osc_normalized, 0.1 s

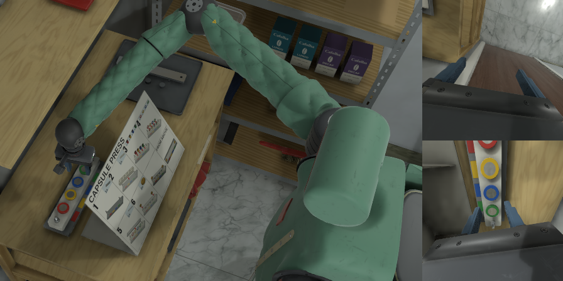R 781 -184 95, 0 0 -100, 99 11 0, 50. L 887 232 207, 0 0 -100, 0 100 0, 110. Base. Camera 288 568 1635, 7 -54 -84, -96 -27 10

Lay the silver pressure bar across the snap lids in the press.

[-0.006, -0.145, 0.011, 0.001, 0.000, -0.105, 0.09, 0.000, 0.000, 0.000, 0.000, 0.000, 0.000, -1.00, 0.000, 0.000, 0.000]
